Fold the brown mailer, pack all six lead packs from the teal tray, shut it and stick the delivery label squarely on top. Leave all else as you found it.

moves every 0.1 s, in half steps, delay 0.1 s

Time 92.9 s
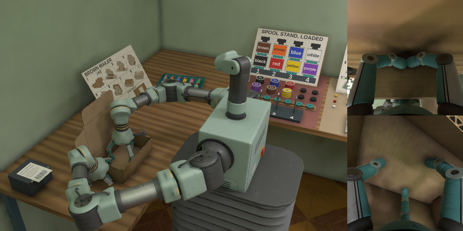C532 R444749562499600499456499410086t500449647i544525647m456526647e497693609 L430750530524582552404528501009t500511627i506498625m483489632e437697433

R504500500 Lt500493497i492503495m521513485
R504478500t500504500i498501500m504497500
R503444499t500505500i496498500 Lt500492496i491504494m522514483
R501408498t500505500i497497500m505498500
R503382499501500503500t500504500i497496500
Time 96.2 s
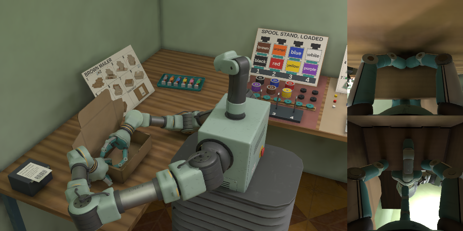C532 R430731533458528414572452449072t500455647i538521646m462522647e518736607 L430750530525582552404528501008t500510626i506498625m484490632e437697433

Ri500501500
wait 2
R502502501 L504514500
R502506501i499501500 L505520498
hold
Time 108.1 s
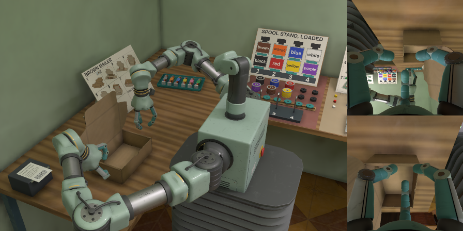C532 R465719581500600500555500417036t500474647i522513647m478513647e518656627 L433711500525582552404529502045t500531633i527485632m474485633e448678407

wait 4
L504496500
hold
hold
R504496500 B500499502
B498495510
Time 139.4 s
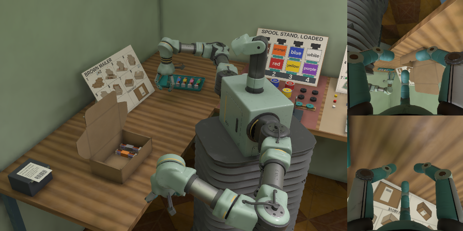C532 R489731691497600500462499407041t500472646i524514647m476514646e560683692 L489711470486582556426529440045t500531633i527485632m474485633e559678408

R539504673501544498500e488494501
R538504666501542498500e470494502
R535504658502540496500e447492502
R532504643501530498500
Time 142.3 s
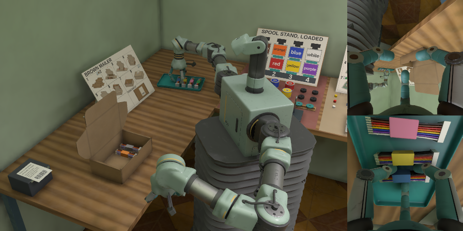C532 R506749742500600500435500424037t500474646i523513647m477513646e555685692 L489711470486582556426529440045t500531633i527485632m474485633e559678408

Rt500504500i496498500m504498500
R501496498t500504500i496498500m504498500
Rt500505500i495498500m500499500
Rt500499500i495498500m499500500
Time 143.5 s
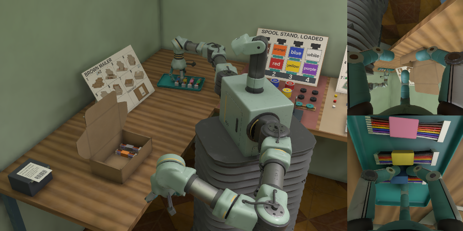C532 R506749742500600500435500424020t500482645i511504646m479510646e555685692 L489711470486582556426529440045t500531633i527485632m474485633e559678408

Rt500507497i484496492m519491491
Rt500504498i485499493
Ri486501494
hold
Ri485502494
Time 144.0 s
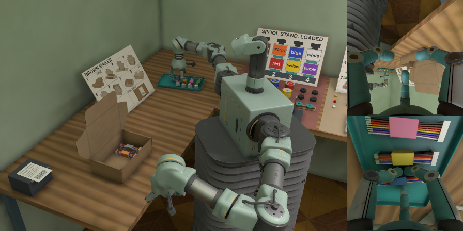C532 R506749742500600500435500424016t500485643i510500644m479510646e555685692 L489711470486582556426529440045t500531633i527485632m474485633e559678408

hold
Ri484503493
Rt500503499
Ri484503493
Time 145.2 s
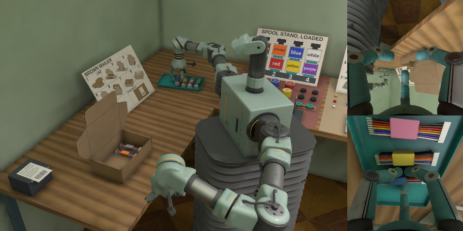C532 R506749743500600500435500424016t500486643i509502644m478510647e555685692 L489711470486582556426529440045t500531633i527485632m474485633e559678408

R501464498m521492490e497496501
R502432496t500501500
R499402488
R496398473
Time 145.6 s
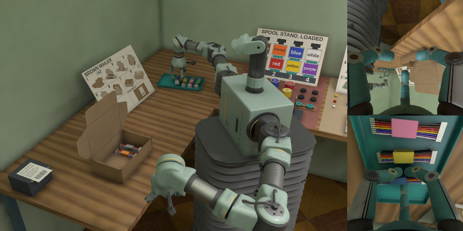C532 R506745743500600500435500424016t500486644i509502644m478510647e556684692 L488711470486582556426529440045t500531633i527485632m474485633e559678408

R487416442500498500500
R479442410500496500500m522492489
R470468376500484500500e540502501
R463482350498472499500
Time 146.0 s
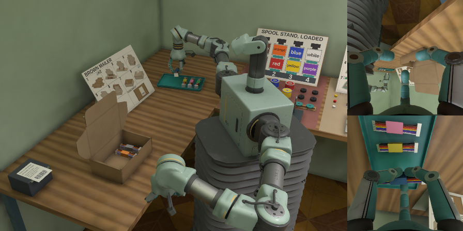C532 R504730735500600500436500423016t500486644i509502644m478510647e560679692 L489711470486582556426529440045t500531633i527485632m474485633e559678408

R459490335498462499500
R458492329498456499500
R457494327498456499500e487510504
R457494327497454501500e468512501
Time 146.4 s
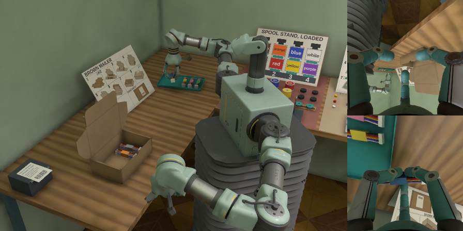C532 R498728710500600501451501413016t500486644i509502644m478510646e565680692 L489711470486582556426529440045t500531633i527485632m474485633e559678408

R457494327497454501500t499500500m522493489e449510503
R457494327497454501500t499500500i485503494e432506501
R454492328498456499500t499500500e412502500
R454492328498456499500t499500500e396500496
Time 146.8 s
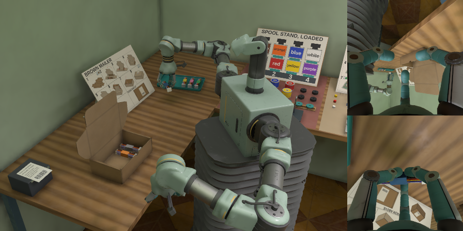C532 R490728682500600501475501403016t500485644i509502644m478511646e559681692 L489711470486582556426529440045t500531633i527485632m474485633e559678408

R456492329498456499500t499500500m522492489
R456492329497456501500t499500500i484503493
R458494329497456501500t499500500
R456492329497454501500t499500500
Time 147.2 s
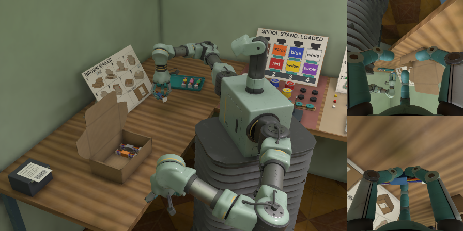C532 R483727654500600501500501400016t500485644i509502645m479511646e541681691 L488711470486582556426529440045t500531633i527485632m474485633e558679408

R456492329498454499500t499500500e341482438
R456492329498454499500t499500500e337478422
R455492330500456500500t499500500
R455494330499456502500t499500500
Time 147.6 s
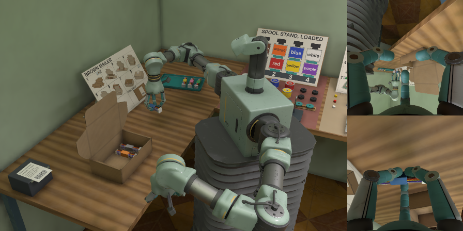C532 R475726625501600500525500403016t500485644i509502645m479511646e515678682 L488711470486582556426529440045t500531633i527485632m474485633e559678408

R447494333499458502500t499500500
R436494336497460501500t499500500
R425496341497472501500t499500500
R418496345t499500500
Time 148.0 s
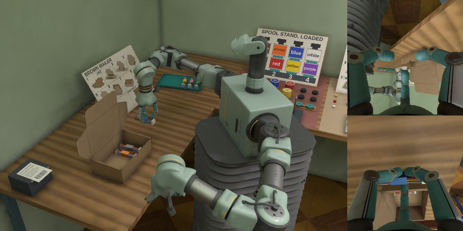C532 R466725597500600501548501412016t500485644i509502645m479511646e490675663 L489711470486582556426529440045t500531633i527485632m474485633e559678408

R415498348t499500500i485503493
R415500355t499500500
R426512374t499500500
R440528399t499500500
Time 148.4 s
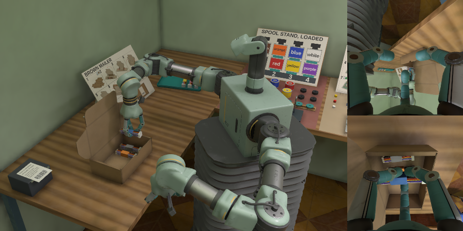C532 R452725572501600500554500416016t500485644i509502644m479511646e474674638 L489711470486582556426529440045t500531633i527485632m474485633e559678408

R460562434t499500500
R476592463t499500500
R491606486t499500500
R498598499t499500500
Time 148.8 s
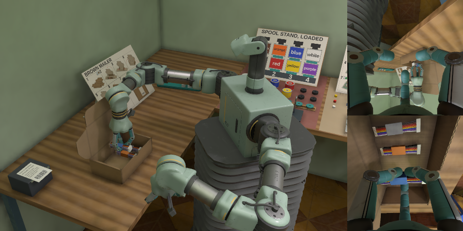C532 R444734557501600500554500416016t500485644i509502644m479511646e469679623 L489711470486582556426529440045t500531633i527485632m474485633e559678408

R507568513t499500500
R513538523t499500500
R517514532t499500500i485503494
R517504532t499500500i491498496m517494492
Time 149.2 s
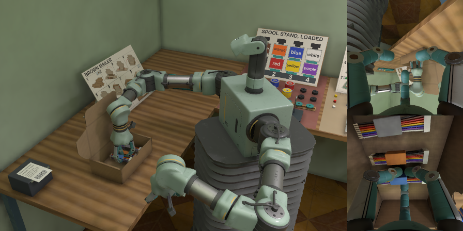C532 R444747558500600500554500416016t500485644i509502644m479511646e469688624 L489711470486582556426529440045t500531633i527485632m474485633e559678408

R512502524i496501499m506498498
Rt500499500i500501500m499500500
Rt500498500i501503500m498501500
Rt500496500i502503500m497501500
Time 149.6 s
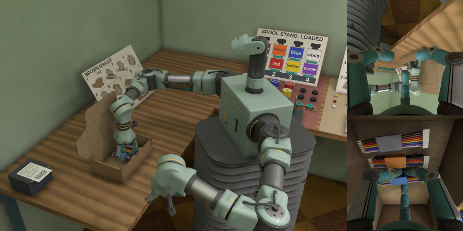C532 R446748562500600500554500416018t500485644i510501645m478511647e470689628 L489711470486582556426529440045t500531633i527485632m474485633e559678408

Rt500495500i503503500m497502500
Rt500492501i512509501m495504500
Rt500493502i512509502m498503500
Rt500494502i509508502m501501500
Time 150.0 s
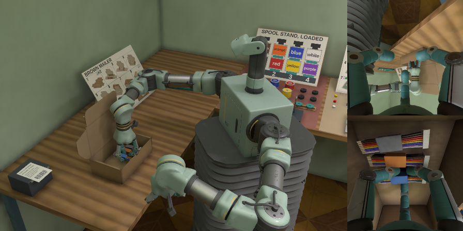C532 R446749562500600500554500416029t500478644i515506645m474514647e470689628 L489711470486582556426529440045t500531633i527485632m474485633e559678408

Rm503499500
hold
Ri501501500
hold
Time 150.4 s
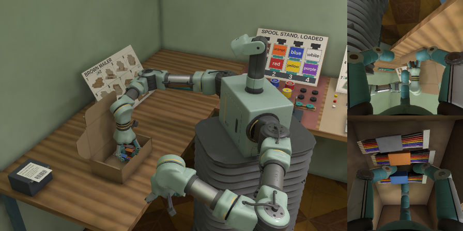C532 R446748562500600500554500416039t500473646i524513647m475514647e470689628 L489711470486582556426529440045t500531633i527485632m474485633e559678408

hold
hold
hold
R502498505
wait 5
R502460501
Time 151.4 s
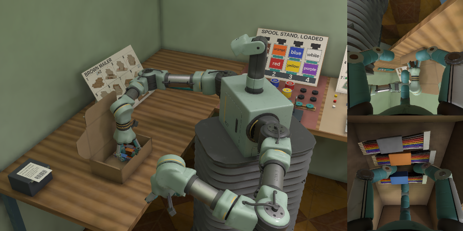C532 R446749563500600500554500416040t500473646i524514647m475514647e471689629 L489711470486582556426529440045t500531633i527485632m474485633e559678408

R501422503
R505388507
R513384518
R528406542
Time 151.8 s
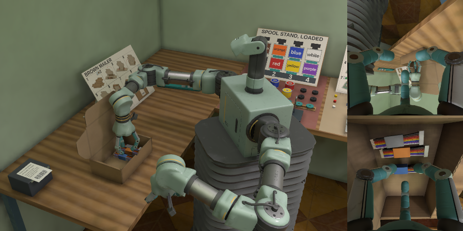C532 R446737563500600500554500416040t500473646i524514647m475514647e470683629 L489711470486582556426529440045t500531633i527485632m474485633e559678408

R543434570
R564466603
R580484629501504498500
R589496645501516498500
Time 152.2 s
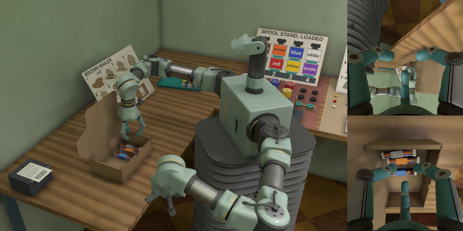C532 R453726575499600500554500416040t500473646i524514647m475514647e474675639 L489711470486582556426529440045t500531633i527485632m474485633e559678408

R591498651501530498500
R582500655500538500500
R572502657500542500500
R563506661501544498500
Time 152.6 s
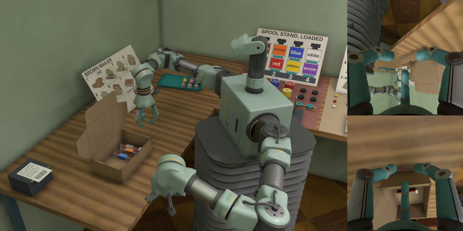C532 R467726600499600500540500408040t500473646i524514647m475514647e490677662 L489711470486582556426529440045t500531633i527485632m474485633e559678408

R558506663501544498500
R554506665501544498500
R554506665501542498500
R552506664501542498500
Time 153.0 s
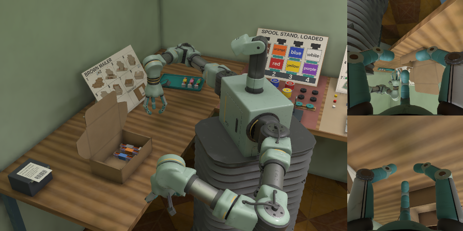C532 R476728627500600499516499401040t500473646i524514647m475514647e514679681 L489711470486582556426529440045t500531633i527485632m474485633e559678408

R552506664502542501500
R552504664502542501500e644510534
R552504664502542501500e632508523
R552504664501544498500e618508512
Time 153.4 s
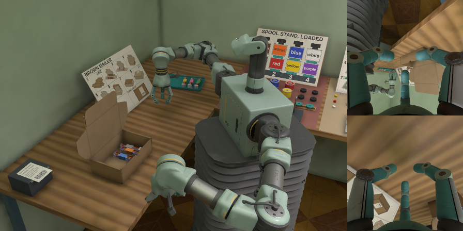C532 R484729654500600499492499400040t500473646i524514647m475514647e541680691 L489711470486582556426529440045t500531633i527485632m474485633e559678408

R552506664501544498500e604502504
R552506664503544499500e590500500
R552506664502542501500e573498497
R552506664502542501500e559496495
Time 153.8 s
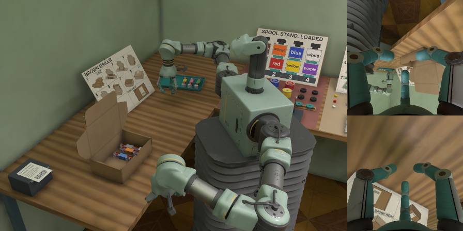C532 R493730681500600499467499406040t500473646i524514647m475514647e560681692 L489711470486582556426529440045t500531633i527485632m474485633e559678408

R552506664502542501500e540494496
R553506663503542499500e524492497
R551504662503542499500e504494500
R550504664503542499500
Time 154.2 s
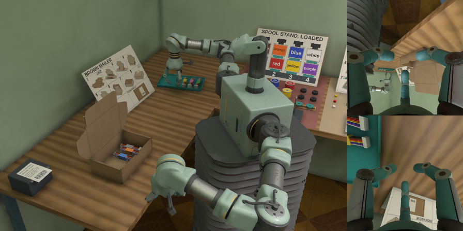C532 R501732709500600499445499416040t500473646i524514647m475514647e569680691 L489711470486582556426529440045t500531633i527485632m474485633e559678408

R550504659502538501500
R545504643502526501500
R536502618502514501500
R521500576
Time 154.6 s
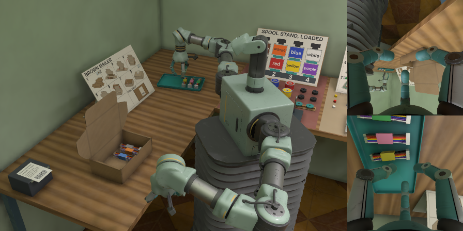C532 R509733735500600499430499429040t500473646i524514647m475514647e566679692 L489711470486582556426529440045t500531633i527485632m474485633e559678408

hold
hold
hold
hold
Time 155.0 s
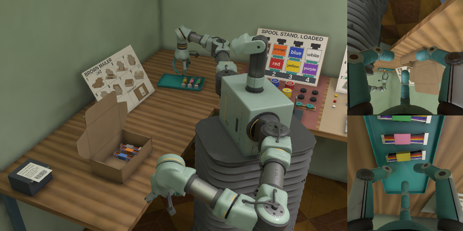C532 R511733742500600499429500430040t500473646i524514647m475514647e560678692 L488711470486582556426529440045t500531633i527485632m474485633e559678408

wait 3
R502496496
hold
R502496496
R502496496
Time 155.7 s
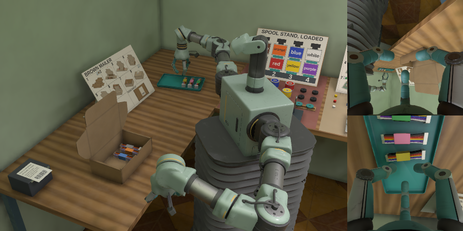C532 R511733742500600500429500430040t500473646i524514647m475514647e561678692 L489711470486582556426529440045t500531633i527485632m474485633e559678408

hold
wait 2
R516512495500492500500
R528530490500486500500
R533552488500484500500e539532498 Le497498501
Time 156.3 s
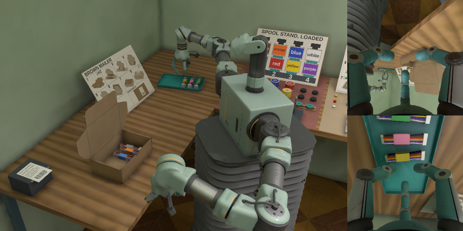C532 R512734741500600500430500428040t500473646i524514647m475514647e561678692 L488711470486582556426529440045t500531633i527485632m474485633e559678408

R528564490500486500500
R514566494
R506558497
R501538498
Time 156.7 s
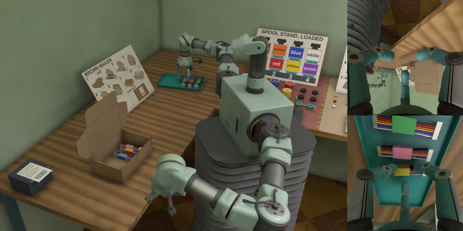C532 R516745740500600500436500423040t500473646i524514647m475514647e567683692 L489711470486582556426529440045t500531633i527485632m474485633e559678408

hold
hold
Rt500504500i496498500m504498500
hold
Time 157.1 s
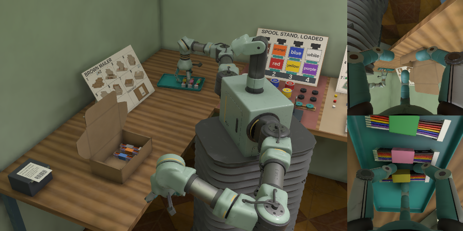C532 R515749740500600500436500423039t500473646i524514647m476514647e566685692 L488711470486582556426529440045t500531633i527485632m474485633e559678408

Rt500504500i495498500m505497500
Rt500504500i495498500m505497500
Rt500504500i495497500m505497500
Rt500499500i495497500m500500499
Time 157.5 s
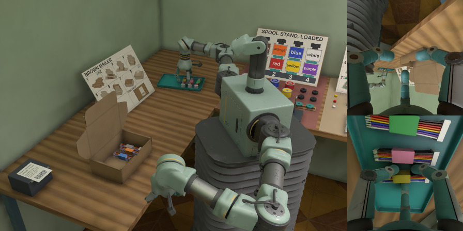C532 R515749740500600500436500423029t500478647i519511647m480511647e566685692 L489711470486582556426529440045t500531633i527485632m474485633e559678408

Rt500499500i494497499m500500499
Ri494497499
Ri494497499
Ri494497500
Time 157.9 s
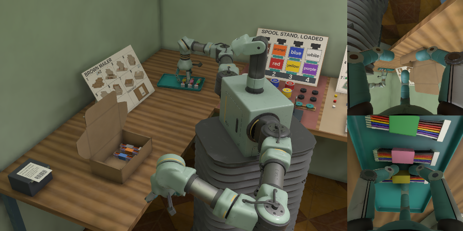C532 R515749740500600500436500423027t500477647i515508647m479512647e566685692 L489711470486582556426529440045t500531633i527485632m474485633e559678408

Rt500501500i498500499
Rt500506498i493497496m509496497
Rt500510496i487493492m515492494
Rt500512495i483491490m518490491
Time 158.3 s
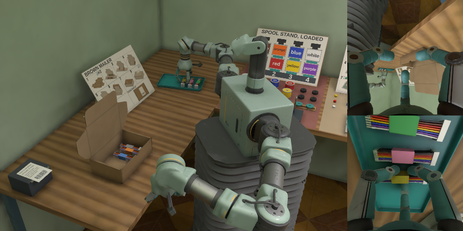C532 R515749740500600500436500423022t500480646i513506646m479511647e566685692 L489711470486582556426529440045t500531633i527485632m474485633e559678408

Rt500509496i484494491m518491491
Rt500506497i485498492m519492490
Ri486501494
Rm518492491
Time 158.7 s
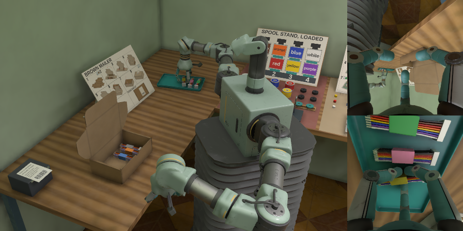C532 R515749740500600500436500423016t500485644i510501644m479510646e566685692 L489711470486582556426529440045t500531633i527485632m474485633e559678408

Ri485502493
Rt500504498
Ri485502493
R503478499i485502493m519492491
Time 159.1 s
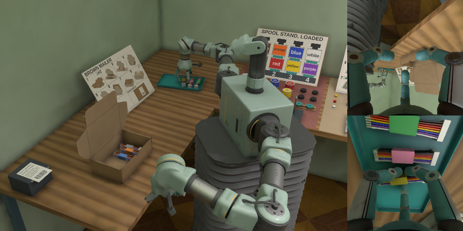C532 R515749740500600500436500423016t500485644i510502644m479510646e566685692 L489711470486582556426529440045t500531633i527485632m474485633e559678408

R503448499i484503494
R502416492
R497398480t500503499e507458499
R489404456i484503493
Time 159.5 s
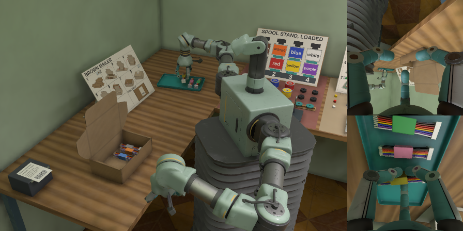C532 R515740739500600500436500423017t500485643i510502645m479510647e567682692 L488711470486582556426529440045t500531633i527485632m474485633e559678408

R476428425m520492490
R465458389500492500500
R456478360500478500500t500502499
R450488341500464500500i484503493e517510498
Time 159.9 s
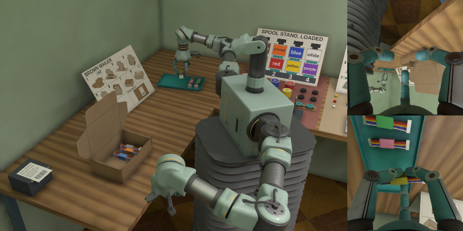C532 R511729727500600500437500422017t500486644i510503645m478511647e571677691 L489711470486582556426529440045t500531633i527485632m474485633e559678408

R448490331499458502500e497512501
R445492327497456501500e478516504
R444492327497456501500m521492490e461512507
R444494327498456499500t500501500e437510508
